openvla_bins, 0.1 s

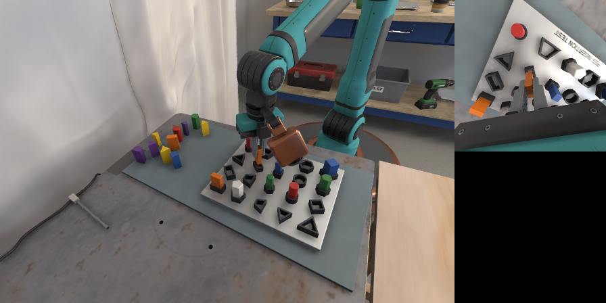R 87 0 641, 6 76 65, 97 -20 14, 11. Camera 1244, -6 -75 -65

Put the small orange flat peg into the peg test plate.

128 129 129 128 128 128 0
